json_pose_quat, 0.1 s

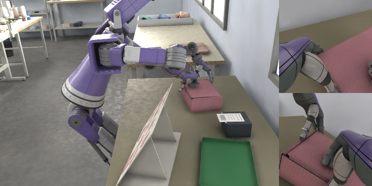R 510 41 878, 21 20 -96, 95 17 24, 52, tips 1 -32 107, 22 34 99, 6 37 95, -11 39 95. L 585 119 875, -31 -45 -84, -95 20 25, 96, tips 17 10 122, 21 -105 124, 4 -106 125, -13 -107 122. Base. Camera 202 -1489 1579, 0 90 -43, 100 -2 -5
{"right": {"position": [0.510, 0.041, 0.878], "rotation": [0.019, 0.627, 0.765, 0.143], "gripper": 0.052, "thumb": [0.001, -0.032, 0.107], "index": [0.022, 0.034, 0.099], "middle": [0.006, 0.037, 0.095], "ring": [-0.011, 0.039, 0.095]}, "left": {"position": [0.585, 0.119, 0.875], "rotation": [0.277, 0.629, -0.723, 0.069], "gripper": 0.096, "thumb": [0.017, 0.010, 0.122], "index": [0.021, -0.105, 0.124], "middle": [0.004, -0.106, 0.125], "ring": [-0.013, -0.107, 0.122]}, "base": [0.000, 0.000, 0.000]}

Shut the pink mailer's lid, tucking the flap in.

{"right": {"position": [0.512, 0.039, 0.871], "rotation": [0.007, 0.630, 0.766, 0.131], "gripper": 0.050, "thumb": [0.000, -0.032, 0.107], "index": [0.023, 0.033, 0.097], "middle": [0.007, 0.034, 0.092]}, "left": {"position": [0.584, 0.119, 0.873], "rotation": [0.276, 0.628, -0.724, 0.070], "thumb": [0.015, 0.008, 0.123], "index": [0.021, -0.106, 0.124]}}
